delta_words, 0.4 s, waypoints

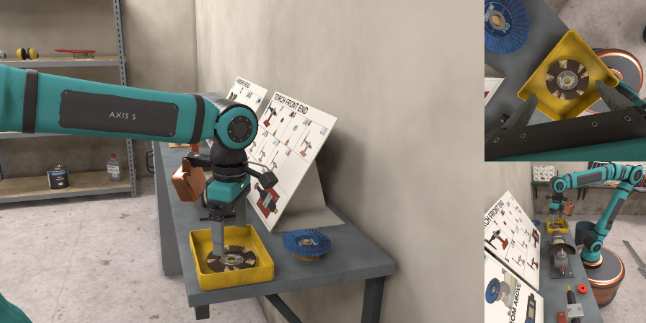R -23 383 697, 0 100 0, -34 0 -94, 110. Camera 445, 0 31 95, 100 0 0

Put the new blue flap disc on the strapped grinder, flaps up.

R right 135 up 9 away 36 cw 5
